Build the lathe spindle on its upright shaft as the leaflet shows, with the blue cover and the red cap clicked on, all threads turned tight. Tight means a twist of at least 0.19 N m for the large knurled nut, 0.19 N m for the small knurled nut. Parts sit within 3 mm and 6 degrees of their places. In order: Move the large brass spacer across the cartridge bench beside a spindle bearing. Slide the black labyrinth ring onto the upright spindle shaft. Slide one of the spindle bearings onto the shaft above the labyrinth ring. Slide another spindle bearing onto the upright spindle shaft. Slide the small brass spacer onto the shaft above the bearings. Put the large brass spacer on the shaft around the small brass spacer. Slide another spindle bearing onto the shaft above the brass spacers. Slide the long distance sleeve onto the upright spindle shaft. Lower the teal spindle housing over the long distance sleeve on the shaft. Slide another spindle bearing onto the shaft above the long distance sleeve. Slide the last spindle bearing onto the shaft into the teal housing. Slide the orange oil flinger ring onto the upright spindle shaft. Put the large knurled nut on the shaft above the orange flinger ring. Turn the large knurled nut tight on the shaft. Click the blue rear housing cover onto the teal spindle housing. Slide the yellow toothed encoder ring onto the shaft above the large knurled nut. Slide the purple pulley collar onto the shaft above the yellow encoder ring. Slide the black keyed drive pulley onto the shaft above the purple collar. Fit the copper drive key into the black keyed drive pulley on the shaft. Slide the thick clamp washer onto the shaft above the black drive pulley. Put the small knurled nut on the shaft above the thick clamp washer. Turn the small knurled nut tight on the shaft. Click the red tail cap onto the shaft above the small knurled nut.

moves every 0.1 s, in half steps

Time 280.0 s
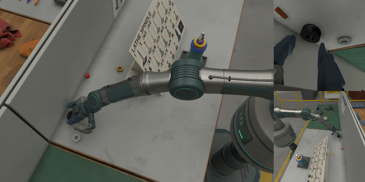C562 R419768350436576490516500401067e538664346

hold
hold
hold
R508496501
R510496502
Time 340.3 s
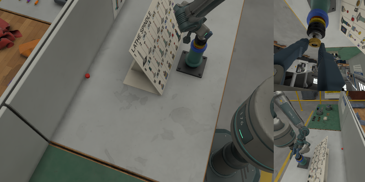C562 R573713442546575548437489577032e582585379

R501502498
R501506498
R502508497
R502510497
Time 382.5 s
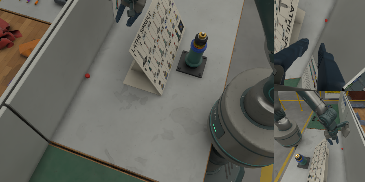C562 R479692435464593510409463519032e563578380

hold
R488514493502490501500
R471532487506478500500
R454550481509466502500
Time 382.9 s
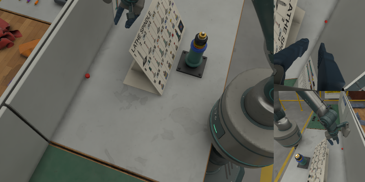C562 R476695434464593509408463511032e560580381

R444560477511458504500
R438572472515452504500
R432580469516448505500
R433584467518446505500
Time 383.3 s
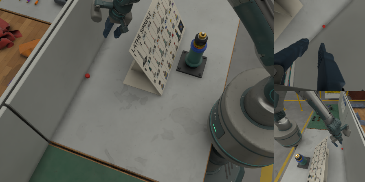C562 R462711429459591505411462474032e548592384

R438586465518446505500
R448590462519446507500
R455592460519448507500
R459596460520450505500
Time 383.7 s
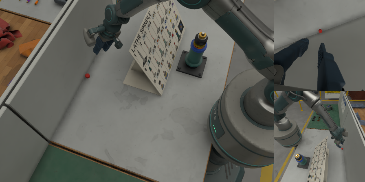C562 R450731422456590500430466437032e537608386

R460602459520450505500
R461606462519454507500
R458602468520462508500
R459592477518472508500
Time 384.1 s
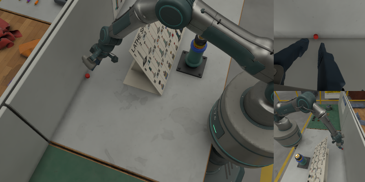C562 R441752415453588498454474415032e527628385

R462580486513482508500
R473564496506492506500
R484546500503498505500
R493522500502500503500
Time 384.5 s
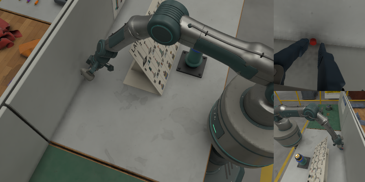C562 R433769413450587499466479408032e523644384

R499504498
hold
hold
R499502505
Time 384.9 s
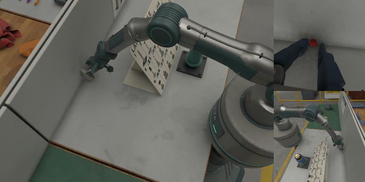C562 R433770413450586499466479408032e523645384

R494508510
R497518506
R500520500
R500522500
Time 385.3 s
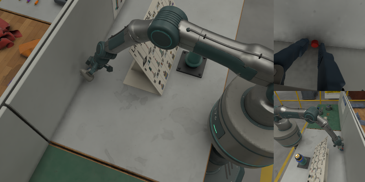C562 R432773414449586499466479408032e523650385

R499512498500500500493
R499506498
R500508496
hold
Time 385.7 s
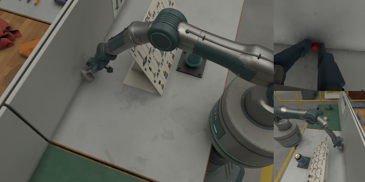C562 R432775415450586499466479408025e523651385

R500504496500500500492
hold
R500504496
hold
R500504496500500500496
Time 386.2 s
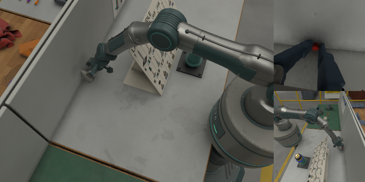C562 R432775415450586500466480408021e522651385

hold
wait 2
R501502490
R502498483
R504498470
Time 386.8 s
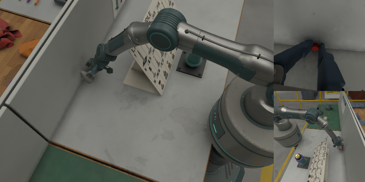C562 R432775414450586500466480408021e522651384

R509498463
R513498454
R514498448
R514498444
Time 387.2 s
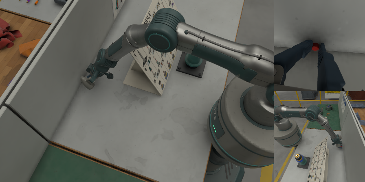C562 R433775406450586500466480408021e520646380

R513498446
R510498453
R510496462
R508496470
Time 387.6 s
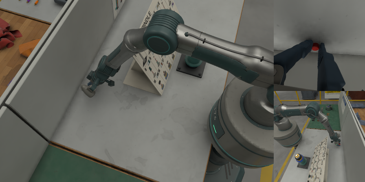C562 R434775396450587500466480408021e519643375

R506496478498500501510
R506496490498500501506
R504494495500500500512
R504494495
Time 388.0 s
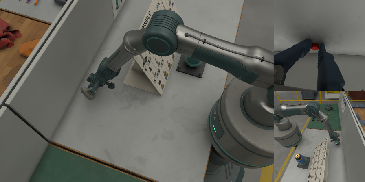C562 R435775392450587499466479408027e519642374

R504496495
hold
hold
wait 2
R503478498
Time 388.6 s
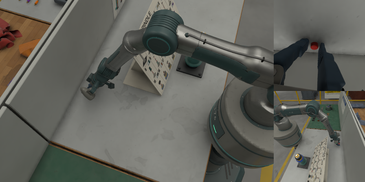C562 R435775392450587499466480408032e518641373

R503458498501498502500
R505446497500494500500
R508450493501490497500
R510466492502482495500
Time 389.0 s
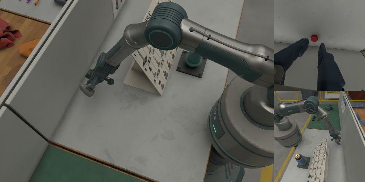C562 R435766392450587498468480407033e520633373

R511486490501476493500
R513504490501472488500
R510510492502468489500
R494514500503470491500
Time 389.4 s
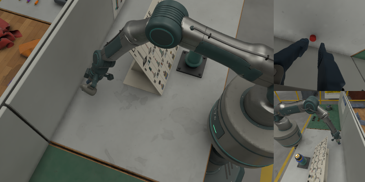C562 R436765390458590489488483402033e520634375

R479516507505476495500
R481526506506486497500
R490530501504494499500
R498518498
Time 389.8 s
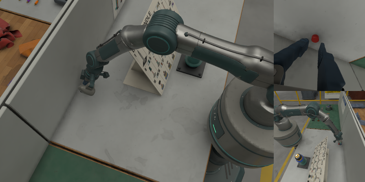C562 R432771392463592487499486401033e519644375

hold
hold
R502498498
R502498498
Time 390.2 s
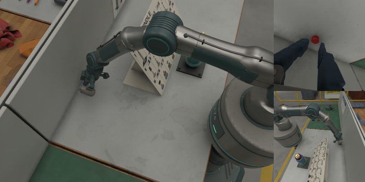C562 R432772392462592488499486401033e519645375

R502500498
R502506500
R502514500
R502518500
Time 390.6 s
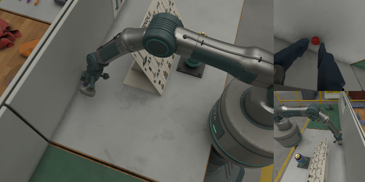C562 R432773392463592487499486401033e519647376

R502518500
R502512498
R504508496500500500494
hold
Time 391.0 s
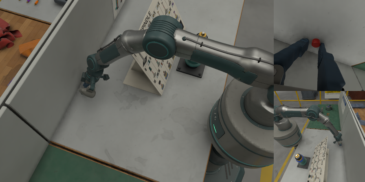C562 R432776392462592488499487401032e518649375

hold
hold
R504508496498500500489
hold
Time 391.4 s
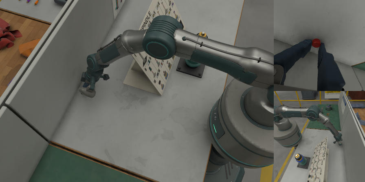C562 R432776392462592488499486401023e518650376

hold
hold
R504508496500500500492
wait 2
R504486496
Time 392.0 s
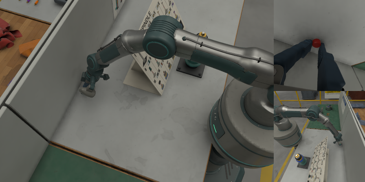C562 R432776392462592487499486401022e518650376

R508462497500498500500
R521432506500496498500
R539416512497496494500
R552406520497494492500
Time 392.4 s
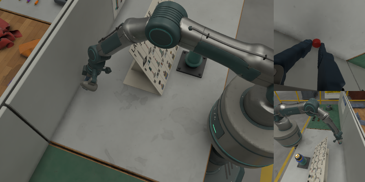C562 R437762394465592486501485401022e521637377

R560402525497492492500
R560400528497490492500
R556398533498490494500
R551398534500492496500
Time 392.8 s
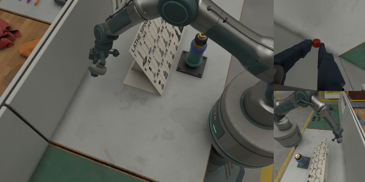C562 R448743400469593483507484402022e529617381

R551396537500492496500
R552398537500492498500
R554398536500494500500
R561402535502494500500
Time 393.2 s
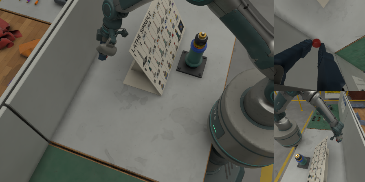C562 R461719409470593481512484402022e540600383

R567406534
R573412531500496500500
R581418530
R591428529500496502500
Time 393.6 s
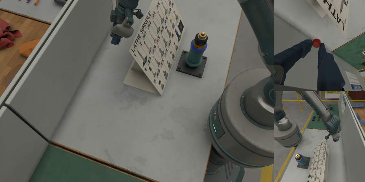C562 R474703415469593481514485402022e554585382

R599436528
R605450525
R609462524500498500500
R613476524500498502500
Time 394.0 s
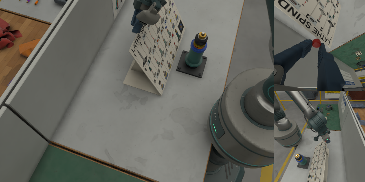C562 R499692422468593481517486402022e570574381

R615486523
R617496521
R617504519
R617512517498500500500
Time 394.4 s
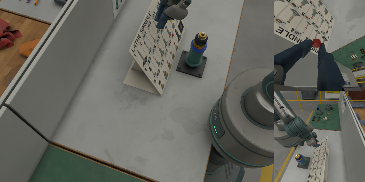C562 R524692426467592481517486402022e583569381

R617516515
R617520517
R615522514500500500500
R615526514
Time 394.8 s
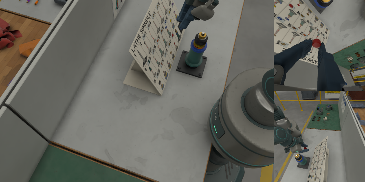C562 R548697430465592480517485403022e593567385

R613528514502500500500
R599534511
R582536508
R556540506
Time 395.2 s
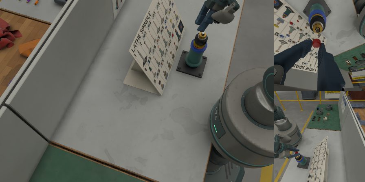C562 R568705433465592481517486402022e601569390

R532536502
R514522499502500500500
R506506498
hold
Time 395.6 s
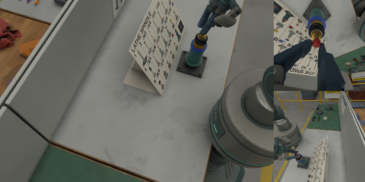C562 R570709433465592481517487402022e603571394

hold
R502500498498500504500
R502500498497500510500
R504500500495502516500
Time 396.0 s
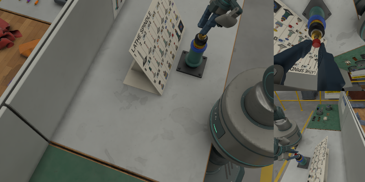C562 R571709433461590480518486403022e604572395

R504502498495502516500
R502504498495500512500
R502504498
R502506498500500502500
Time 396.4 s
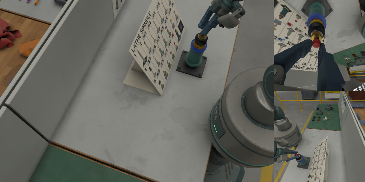C562 R571711433455586477518484403022e606575399

R502508496
R502508498
R502506498
R502506498
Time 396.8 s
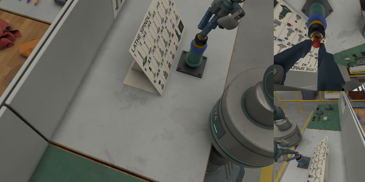C562 R571712433454586478518485403022e606575400

hold
hold
R500508496
R500512496
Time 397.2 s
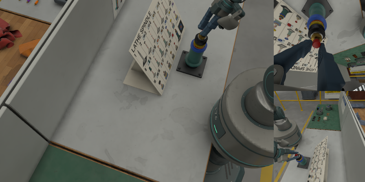C562 R571712433454586478518485403022e606576401

R500518496
R498522496
R498522496
hold
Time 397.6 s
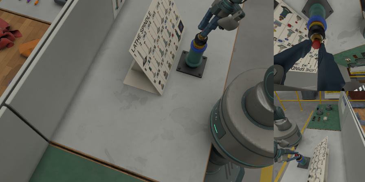C562 R571713434454586478518485403023e606576401

hold
hold
R496506496
R496498496498500500510
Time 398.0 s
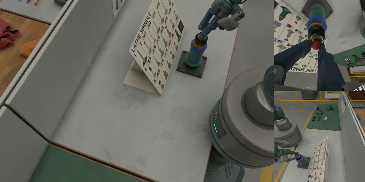C562 R572714434455586478518485403022e606576402

R496496496
hold
R496496496
hold
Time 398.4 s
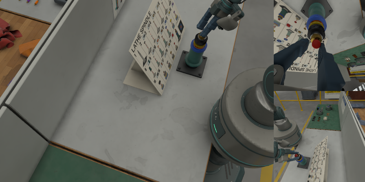C562 R571713433455586477518484403032e606576401

R502498496
R502498492
hold
hold
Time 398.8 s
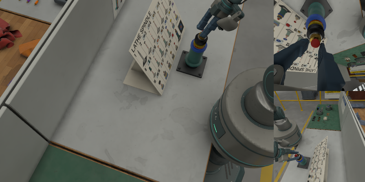C562 R571713433454586477518484403032e606576401

hold
R502476498
R502456500
R501466514
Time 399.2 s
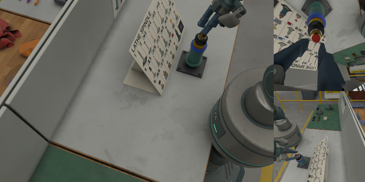C562 R571708433454586478518484403032e606573398

R499490528
R497502524
R500502508
R502508498
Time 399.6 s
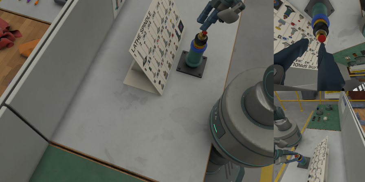C562 R570708437454586477518484403032e606575399

R502512496
R502518496
R504522496
R504526496
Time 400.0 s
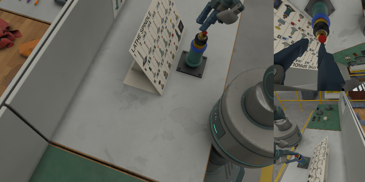C562 R570709437454586477518484403032e606575400

R506528496
R506528496
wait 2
R506532496
R506534496
R506536496
R506538496
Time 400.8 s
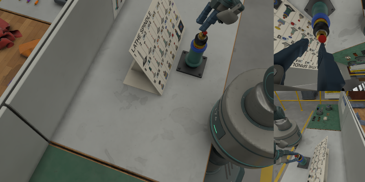C562 R570709437453585477518484403032e606576401

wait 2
R506530496
R506522496
R506514496
R506506496
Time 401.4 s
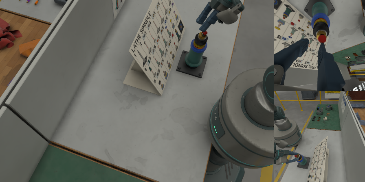C562 R570709437454586477518484403032e606576401

R506500496
R506494496
R504488494
R500486494
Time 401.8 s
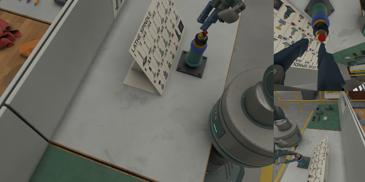C562 R571707437454586477518484403032e606575399

R500490496
hold
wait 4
R502498496
hold
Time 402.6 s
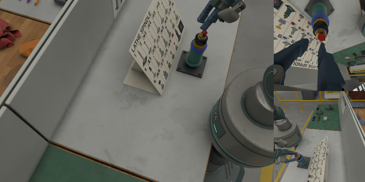C562 R570707437454586477518484403032e606574398

hold
hold
R506498494500494506500
R514498491500488510500
R519500491501486512500
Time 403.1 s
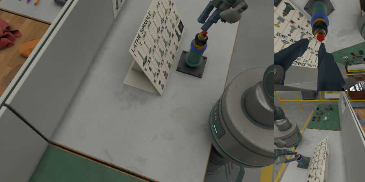C562 R572707436452584475523485404032e608575399

R517502489501486512500
R517506490499486512500
R516508490498486514500
R518508491499486514500
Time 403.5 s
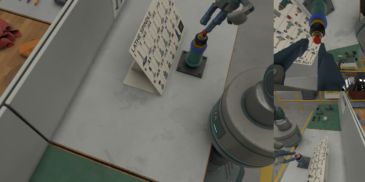C562 R575708435447579470535487407032e611578404

R516508491499486512500
R510504492
hold
hold
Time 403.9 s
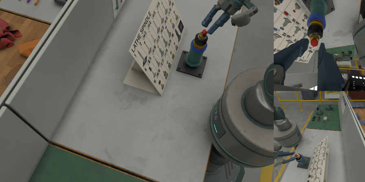C562 R577709434445576466541489409032e613580406

hold
R495506496
R491512495
R489512495
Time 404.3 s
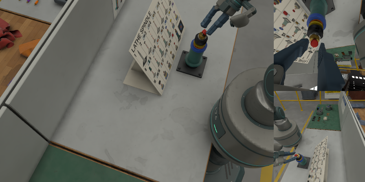C562 R576711433445576466541489409032e612581407

R491510495
R493508496
R497504497
R498500499
